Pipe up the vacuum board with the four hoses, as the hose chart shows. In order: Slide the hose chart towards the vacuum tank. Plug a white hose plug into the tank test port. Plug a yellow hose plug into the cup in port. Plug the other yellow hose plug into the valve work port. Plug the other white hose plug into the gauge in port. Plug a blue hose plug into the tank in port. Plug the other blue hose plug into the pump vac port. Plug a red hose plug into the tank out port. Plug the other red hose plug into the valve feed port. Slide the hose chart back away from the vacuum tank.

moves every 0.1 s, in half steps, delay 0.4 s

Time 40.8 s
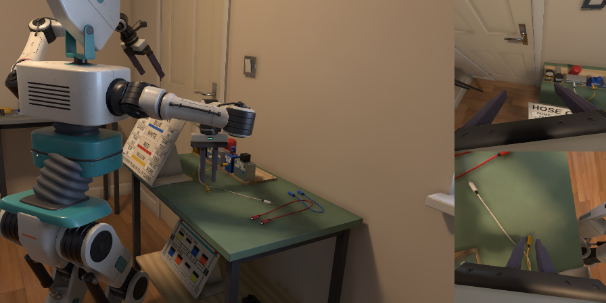C516 R490632601503599487402500478028e512561539 L420546708540579545574500433128e319505667

Re500496503
hold
hold
R500500500500500500473
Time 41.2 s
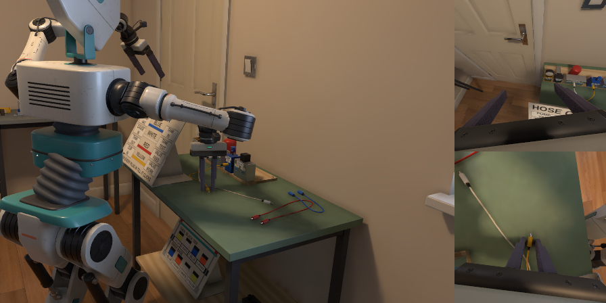C516 R489639601503599486402500478028e512563540 L420546708540579545574500433128e319505667

hold
hold
hold
hold
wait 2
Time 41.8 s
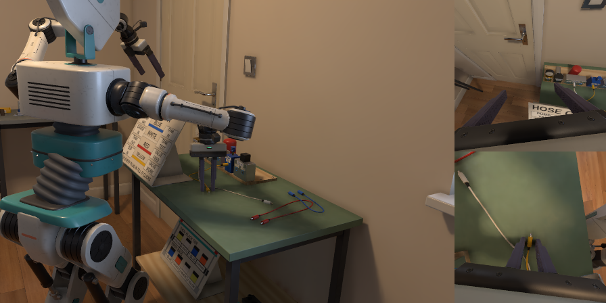C516 R489639601503599486402500478028e512562540 L420546708540579545574500433128e319505667

hold
R504482504500494500500
R511462511500482500500
R523450525501458501500
R535448539501436501500
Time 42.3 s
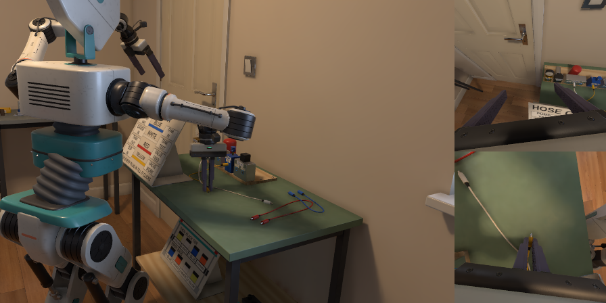C516 R489639601503599486402500478011e512562540 L420546708540579545574500433128e319505667

R539456546501422501500
R537468548500418500500
R535478550500416500500
R533486552501414501500
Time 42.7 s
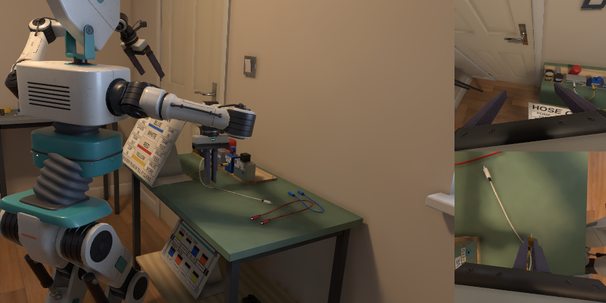C516 R493630605506599488410500456011e512561541 L420546708540579545574500433128e319505667

R532494550501414501500e502496521
R528498549501414499500
R526504548501414499500
R523512548500416500500
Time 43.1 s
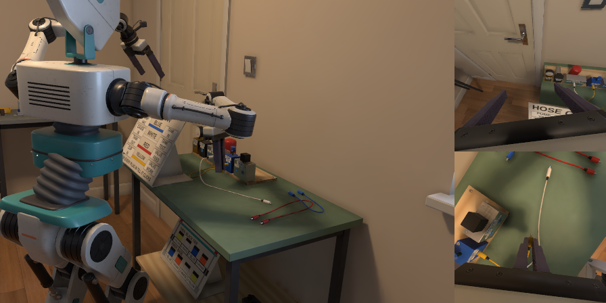C516 R502624618511599494461499408011e513562549 L420546708540579545574500433128e319505667

R518520542500428500500
R512524534501442499500
R507520518501464499500
R502514507501484501500
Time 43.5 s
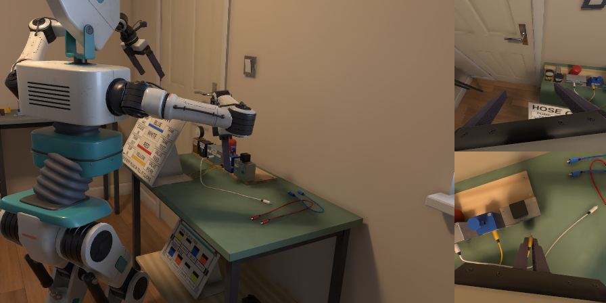C516 R508625628511599502524499403011e513563553 L420546708540579545574500433128e319505667

R500508503
R500504500500500500500
hold
hold
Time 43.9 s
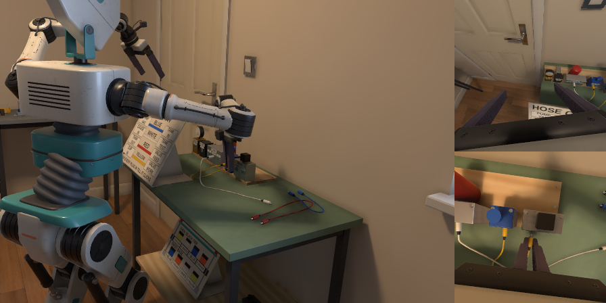C516 R509629633510599506551500414011e513564555 L420546708540579545574500433128e319505667

R504500501
R507498504
R511498508
R513500510
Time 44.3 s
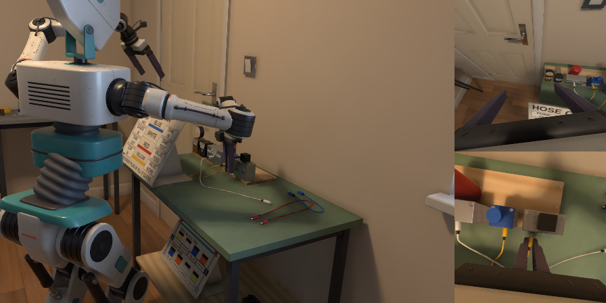C516 R509629633510599506551500414011e513564555 L420546708540579545574500433128e319505667

R514500508501500499500
R516500507
R514502505
hold
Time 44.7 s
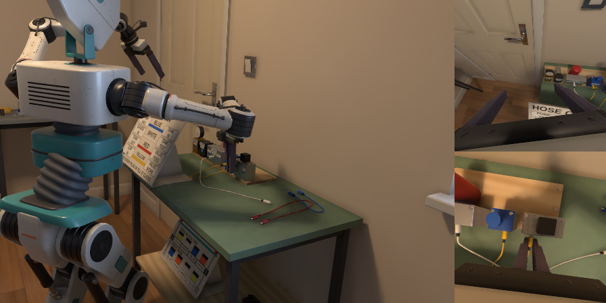C516 R511629635510599506552500414011e513564556 L420546708540579545574500433128e319505667

hold
R514502505
R519502510
R523502511
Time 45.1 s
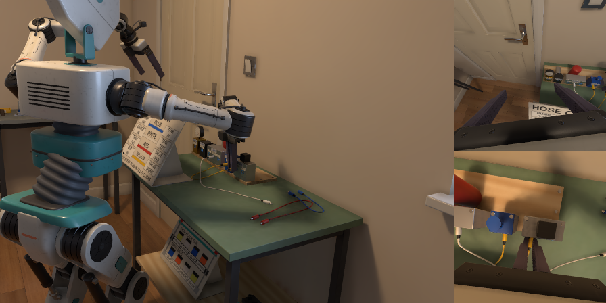C516 R512629635510599506552500415011e513564557 L420546708541579545574500433128e319505667

R524502512
hold
hold
hold
R509502503
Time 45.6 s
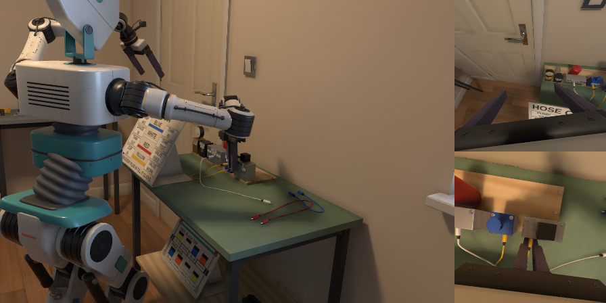C516 R513629636509599505552500415011e513565558 L420546708541579545574500433128e319505667

R500502497
R499502496
hold
R499500496
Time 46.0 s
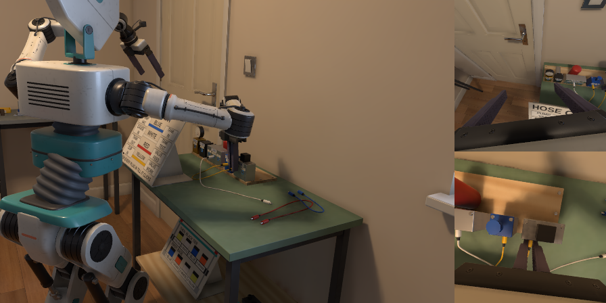C516 R513629636509599506552500415011e513565557 L420546708541579545574500433128e319505667

hold
R499500496499500501516
hold
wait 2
R499498499
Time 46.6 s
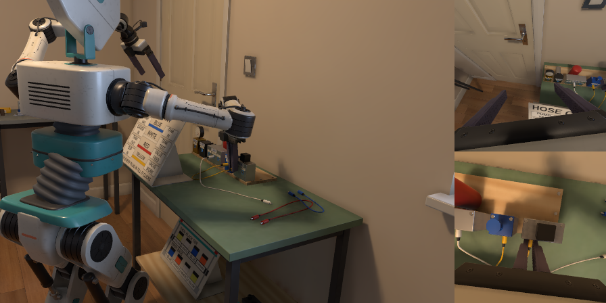C516 R513629636511599507552500414011e513564556 L420547708540580545574500433128e319505667

R500482497500502500500
R501466490500508500500
R512464462500528500500
R526472430500548500500
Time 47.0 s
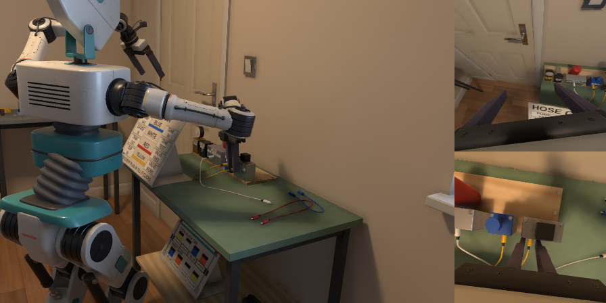C516 R513629635510599507552500414027e513564556 L420546708541579545574500433128e319505667

R538488412499554501500
R545502407499554501500
R550508409500554500500
R551508410500554500500
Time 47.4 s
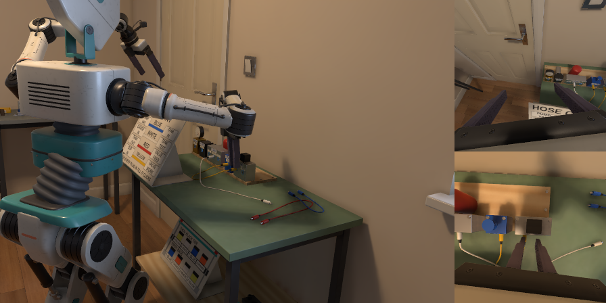C516 R515623629512599505538500408027e513562553 L420547708541580545574500433128e319505667

R552508409499552501500
R554508410499550501500
R554506410500550500500
R552506412499550499500
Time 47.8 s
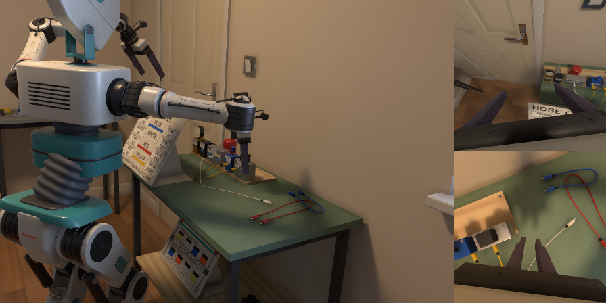C516 R527623607512599499492500400027e511554532 L420546708541579545574500433128e319505667

R546504424499544499500
R536502440500534500500
R525502460500522500500
R512502479500512500500
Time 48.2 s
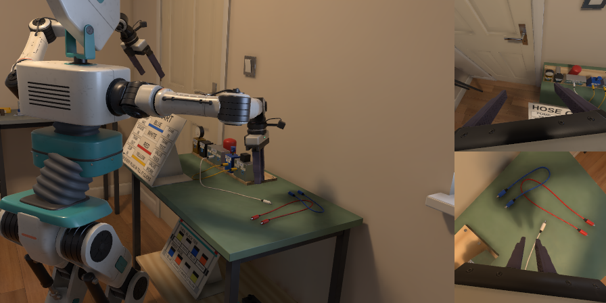C516 R538625587511599495455500411027e506546520 L420546708541579545574500433128e319505667

R504500493
hold
hold
hold
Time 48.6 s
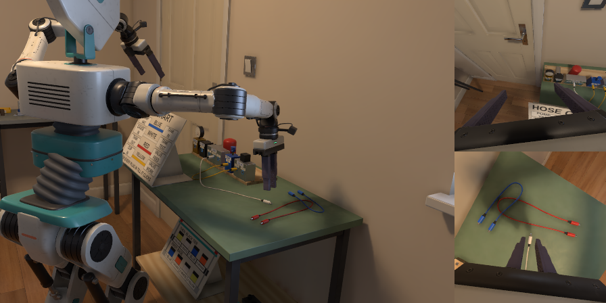C516 R544625577509599493439500421027e504543517 L420546708541579545574500433128e319505667

hold
R501500501
hold
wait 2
R496510504499500499500
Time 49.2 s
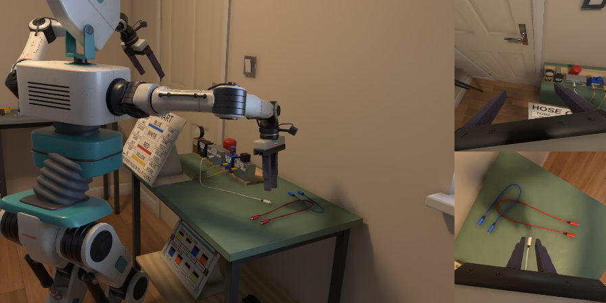C516 R544625577509599493439500421027e504543517 L420546708540579545574500433128e319505667

R490520507
R487536510499500499500
R487548510499502499500
R490548507499500499500
R494540503
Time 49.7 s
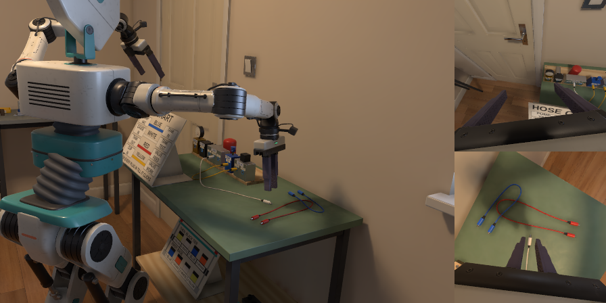C516 R544626578510599492439500421027e505544517 L420546708540579545574500433128e319505667

R499526501
R500514500
hold
R500500500
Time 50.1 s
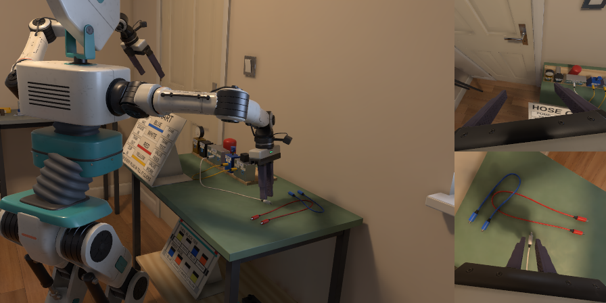C516 R541635580511599491439500421027e506545520 L420546708540579545574500433128e319505667

R500500500500500500473
hold
hold
hold
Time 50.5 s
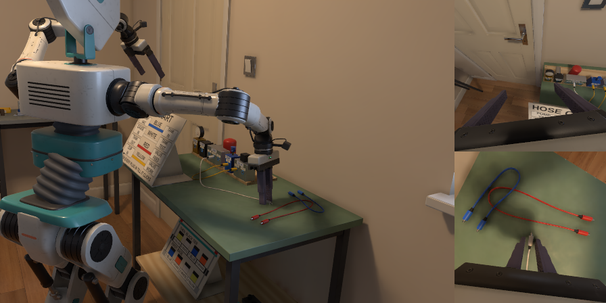C516 R541639580511599491439500421027e506546521 L420546708540579545574500433128e319505667

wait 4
R500496500 L500496500
R500484500e500490497 L500484500e500484500
R500468500e499472499 L500468500e500466500
R500454500e500458500 L500454500e500456500
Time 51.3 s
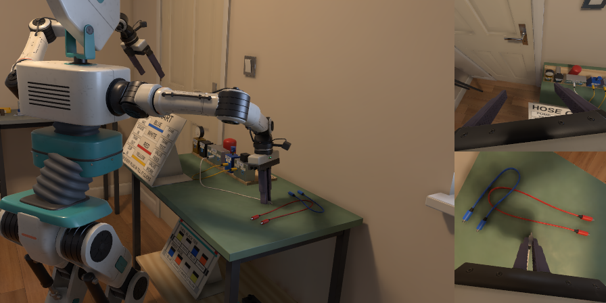C516 R541639580511599491439500421011e506546521 L420546708540579545574500433128e319505667

R499448499e499454499 L500448500e501454499
R500448500e499454499 L500448500e501456499
R500458500e500458500 L500458500e500460500
R500462500e500460500 L500462500e500460500
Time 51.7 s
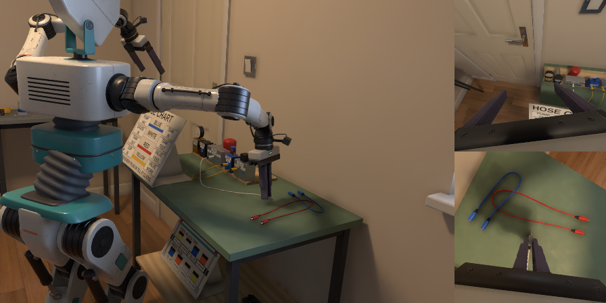C516 R541632580511599491439500421011e506541520 L420540708541579545574500433128e319499667

R500460500e500460500 L500460500e500460500
R500462500e500462500 L500462500e500460500
R500474500e503464503 L500474500e497464503
hold
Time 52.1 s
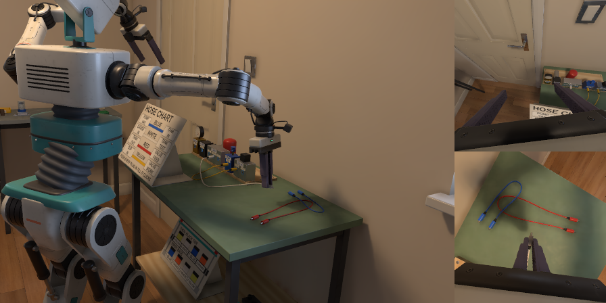C516 R541623580511599491439500421011e506533520 L420531708540580545574500433128e320492667

hold
R500500500
hold
hold
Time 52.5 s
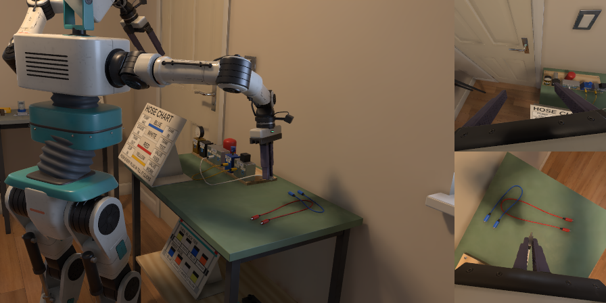C516 R541616580511599491439500421011e506524520 L420524708541579545574500433128e319482667

R489500517501496499500
R477500539501490499500
R461502566501482499500
R448504588504478499500
